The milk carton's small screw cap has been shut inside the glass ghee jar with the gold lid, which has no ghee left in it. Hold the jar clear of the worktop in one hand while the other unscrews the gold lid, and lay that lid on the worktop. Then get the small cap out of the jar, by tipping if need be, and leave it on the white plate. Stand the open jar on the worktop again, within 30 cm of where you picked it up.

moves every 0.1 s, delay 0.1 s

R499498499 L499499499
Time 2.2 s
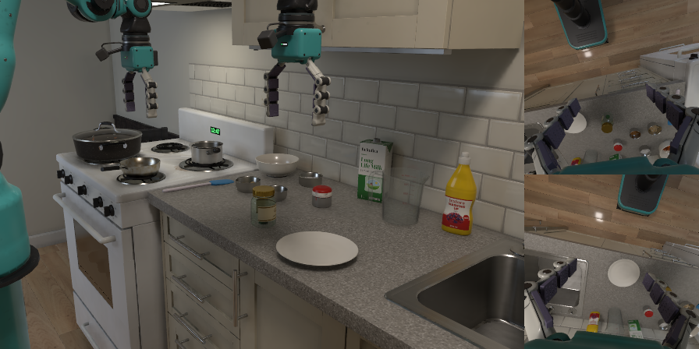C516 R514538469500600500439500579116e426452413 L424546542500600500439500579116e352447473

R499501499 L499501499
R499508499e502510501 L499508499e502509502
R499518499e502519502 L499517499e502518502
R499527500e502527502 L499527499e503526502
R499531500e503530502 L499531500e503529503
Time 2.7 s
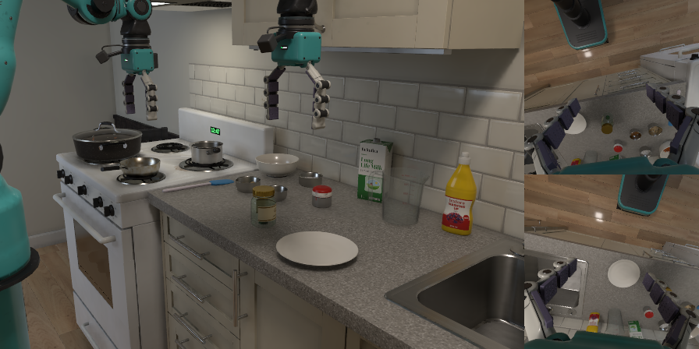C516 R514540469500600500439500579116e426454413 L424549542500600500439500579116e353449473

R499530500e502530502 L499531500e503529503
R499527499e502529501 L499527500e502529502
R499519499e500527500 L499519499e499527499
hold
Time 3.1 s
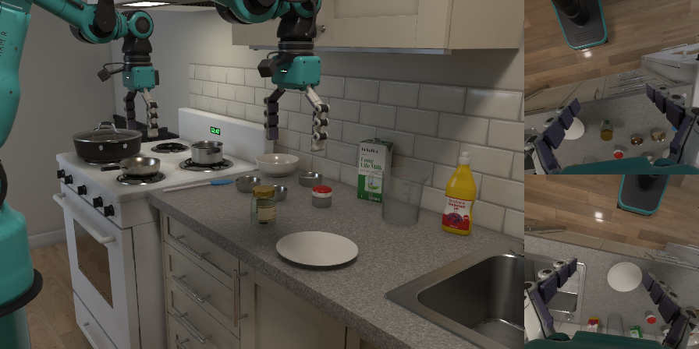C516 R514550469500600500439500579116e426463413 L424559542500600500439500579116e353458474

hold
hold
hold
hold
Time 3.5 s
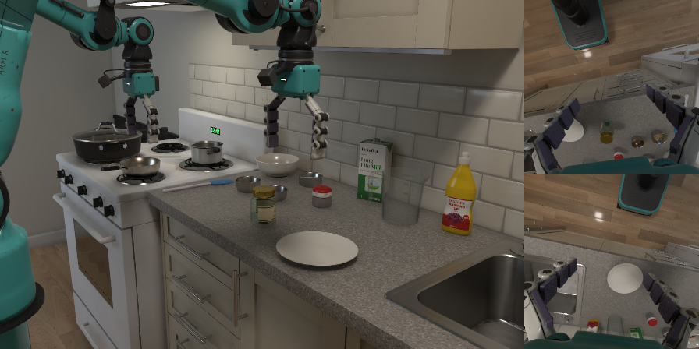C516 R514553469500600500439500579116e426467413 L424562542500600500439500579116e352463473

hold
R499500502500505500500 L503503501497496499500
R500500505501512501497 L507507504493491498500
R501502511502524502500 L516515509485483496500
R503504516502535502493 L524522514478475494500
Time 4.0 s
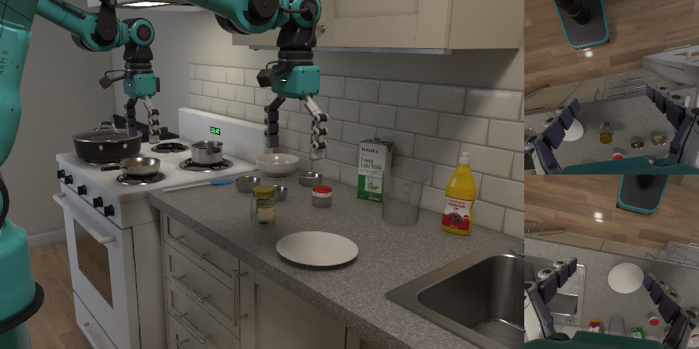C516 R514553469500600500443500582116e426468413 L425563542501600497437502577116e354463475

R504506521502545503500 L531529518471467492500
R504506525503551503500 L536533520467462491500
R503506526503554504497 L537534522464460490500
R503506526504556504494 L539534522463459489500
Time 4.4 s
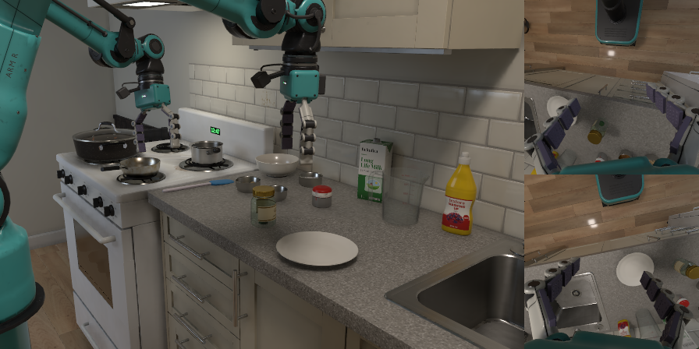C516 R516555475497600503483497598109e430469416 L434571547513595473417525550116e365467490

R504506526504556504500 L539534523463459489500
R504506526504557504497 L539534523463459490500
R505506526504557504500 L539534524464459490500
R505507526504557504497 L540534524464458490500
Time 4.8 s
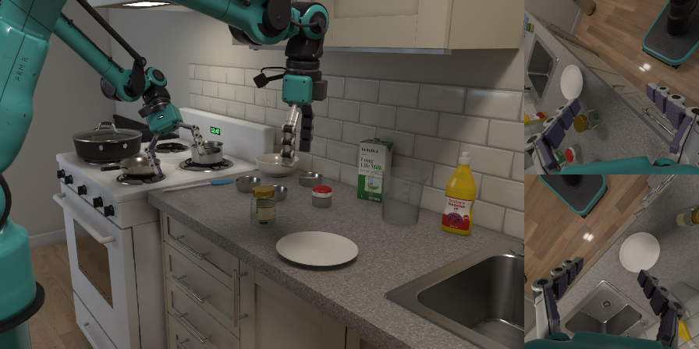C516 R517558485497600509550493586100e434472420 L449584555544573448412545488116e376484517

R505507526504557504500 L540534524464458489500
R505507526504557504497 L540534524463458489500
R505506525503557504500 L539534524463458489500
R505506525503556504497 L539534525464459489500
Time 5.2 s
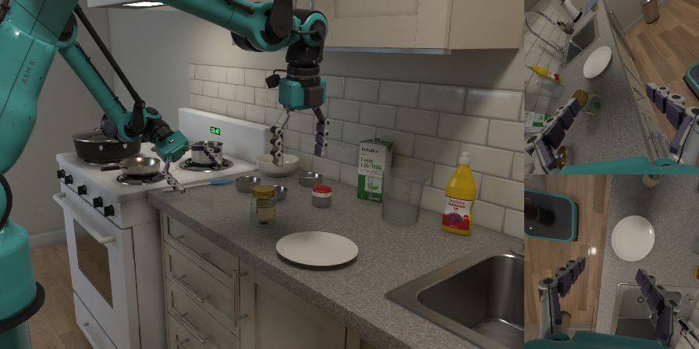C516 R519560493500599513588494547093e435473422 L460594562571550450430540440116e379496529

R505506524503553503500 L537532524466460490500
R505506522503549503500 L534529522468464491500
R504504517503539502500 L526523517475471493500
R502502511503528502500 L519516512482479495500
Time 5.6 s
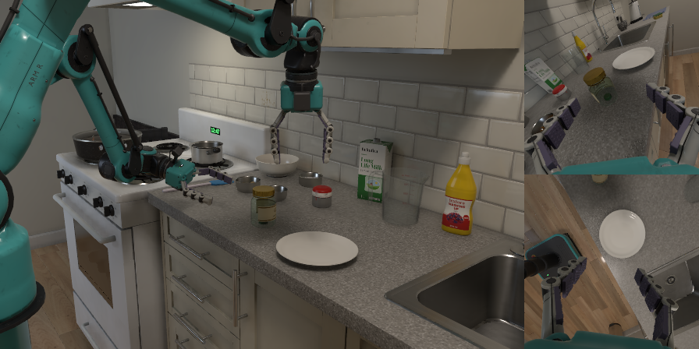C516 R521563502505599515599498483090e437476426 L473606571594523475472512405116e387516538

R501500506502516501500 L510509507490487497500
R500499501501508500500
hold
hold
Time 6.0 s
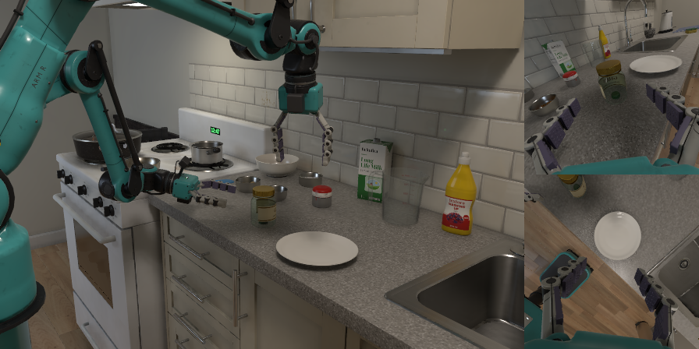C516 R521564504506599516594499465090e437476427 L477610574598517486486500401116e389520539

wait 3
L500498498
R499497498 L500496498
R499497497
L500496498
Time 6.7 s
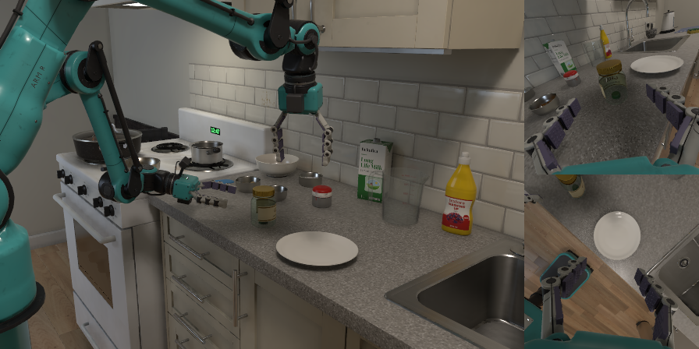C516 R521564504507599516593499464090e437476427 L477610574598517487487500401116e389520538

hold
hold
hold
L506501498
L513504497500500500496
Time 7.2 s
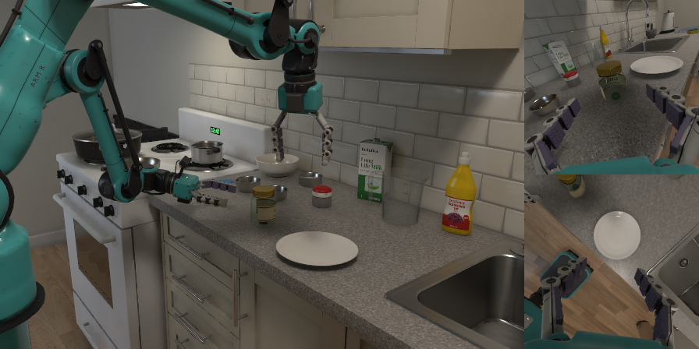C516 R521564504507599516593499464090e437476427 L477609574598517487487500401116e389520538

L526508495
L536511493500500500492
L543513492
L544514492500499500495
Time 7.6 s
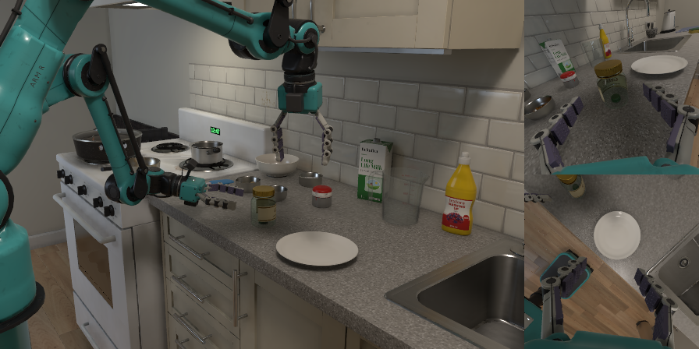C516 R521563504507599516593499464090e437476427 L484612573598517487486500401108e393523537

L541512493
L537509493
L528506495500500500497
L520503496
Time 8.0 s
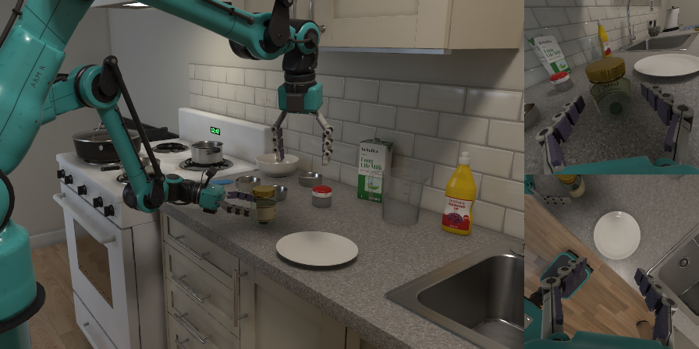C516 R521564504507599516593499464090e437476427 L497616571598517487487500401103e400529534

L511501498
L505499498
hold
L499498499500500500460
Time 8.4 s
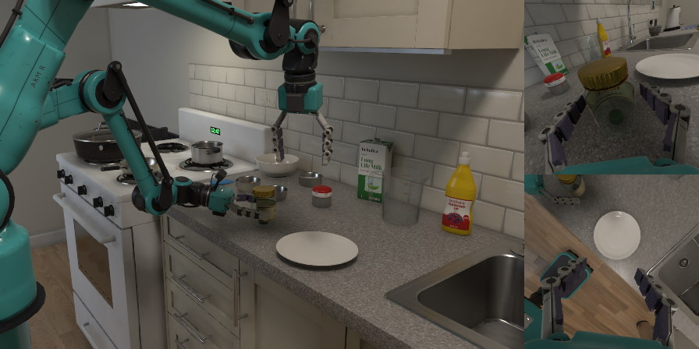C516 R521564504507599516593499464090e437476427 L503618570598517487487500401100e402531533

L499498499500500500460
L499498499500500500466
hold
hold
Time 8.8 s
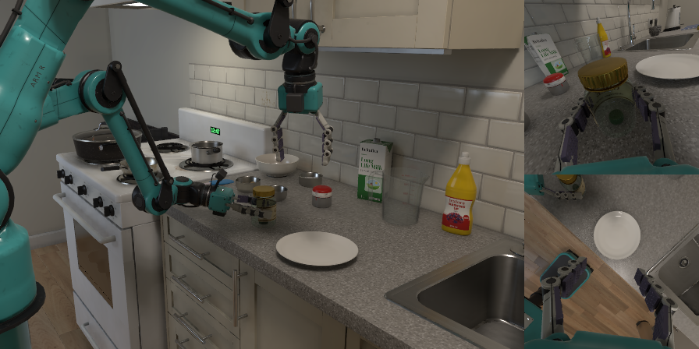C516 R521564504507599516593499464090e437476427 L503617570598517487487500401068e402531533

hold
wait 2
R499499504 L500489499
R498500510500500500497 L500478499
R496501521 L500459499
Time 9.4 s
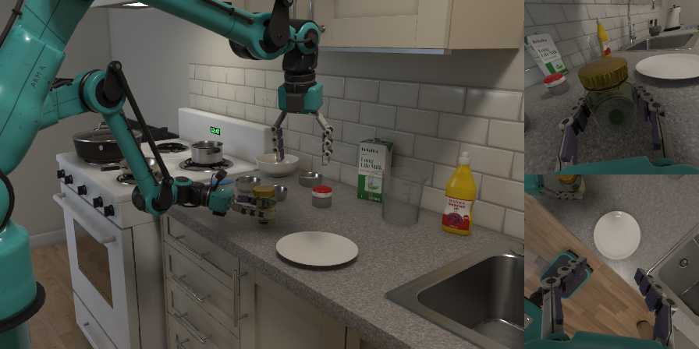C516 R521564504507599516593499464090e437476427 L503617570598517487487500401068e402531533

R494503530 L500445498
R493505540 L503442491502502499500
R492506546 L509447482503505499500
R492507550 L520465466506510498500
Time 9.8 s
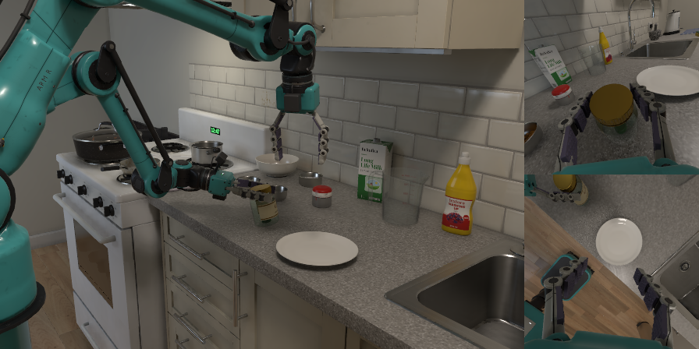C516 R520565512507599515593499464087e439479432 L503603570597518487486500401069e400518530

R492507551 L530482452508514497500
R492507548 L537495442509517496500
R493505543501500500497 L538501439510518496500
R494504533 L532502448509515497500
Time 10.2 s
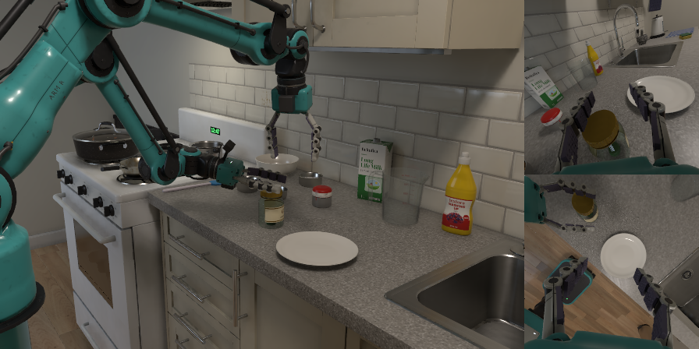C516 R518567529507599515593499464087e442486441 L511595557595517476474508404062e403513524

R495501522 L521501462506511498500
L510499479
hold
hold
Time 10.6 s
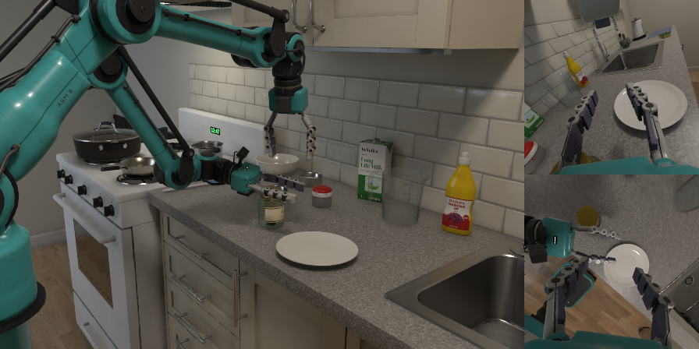C516 R516569538507599516593499464084e443491446 L520596543592517464461516409056e408516520

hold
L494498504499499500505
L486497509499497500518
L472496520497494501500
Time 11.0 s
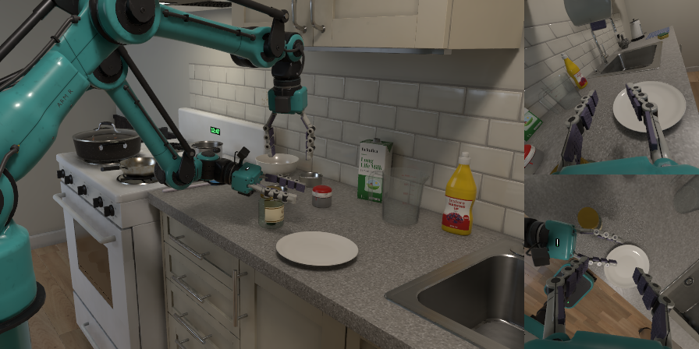C516 R516569538507599516593499464084e443491446 L519596544592517464461516409059e407515521

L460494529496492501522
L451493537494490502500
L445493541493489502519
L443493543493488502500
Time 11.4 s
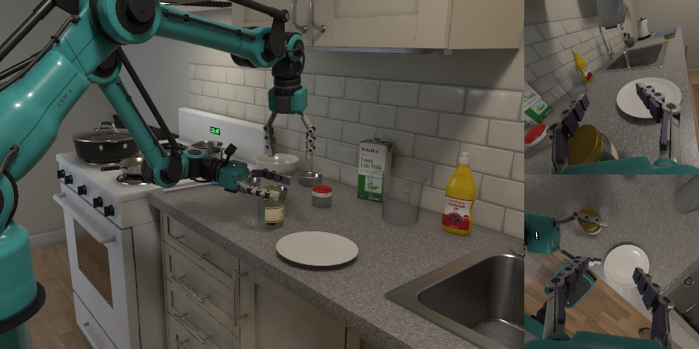C516 R516569538507598516593499464084e443491446 L509595551594517470468512406089e403512524

L442494543493488502514
L447500539494488502500
L454509534495490502500
L468525524496493501500
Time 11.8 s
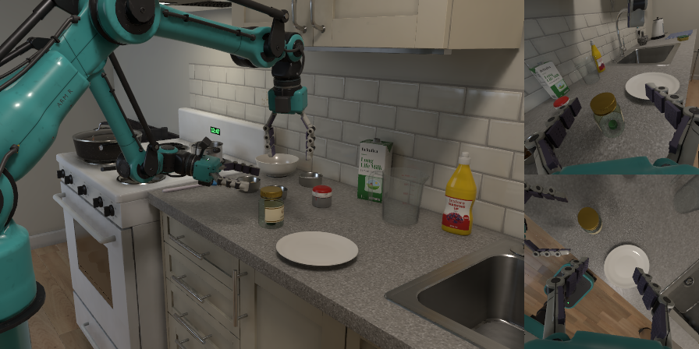C516 R516569538507599516593499464084e443491446 L489594566597517483482503402114e391508530

L480537515
L490538507499498500500
L496532502
L499519499
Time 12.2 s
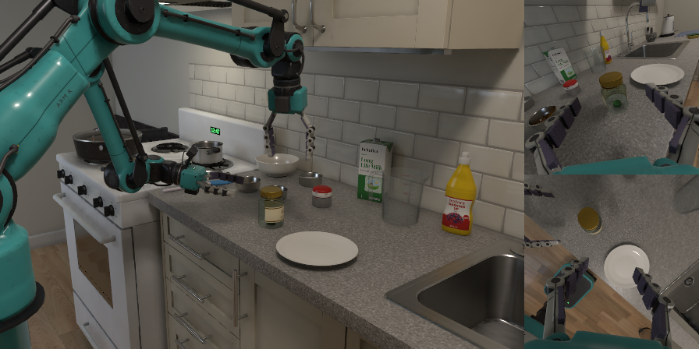C516 R516569538507599516593499464084e443491446 L483603572598517487487500401114e391515535

hold
L500501498500500501500
hold
hold
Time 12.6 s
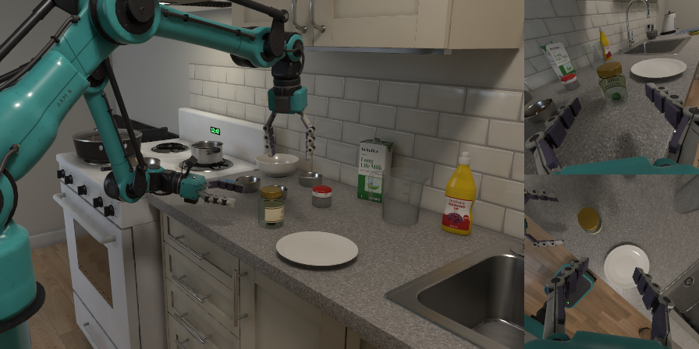C516 R516569538507598516593499464084e443491446 L482609572598517487487500401114e392520537

hold
L506501498
L513504497
L526510495
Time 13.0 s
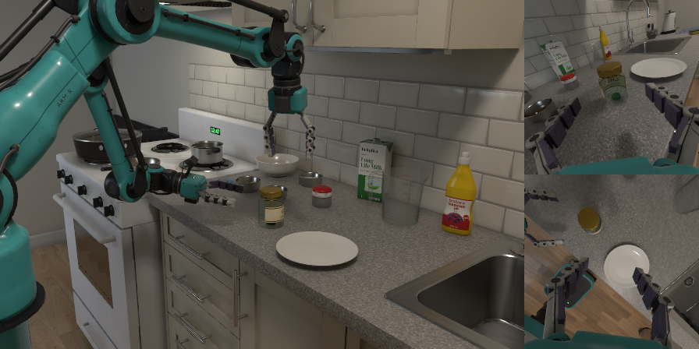C516 R516569538507599516593499464084e443491446 L484609572598517487487500401114e392520536

L536514493500500500494
L543516492
L545516492500500500489
L542513493
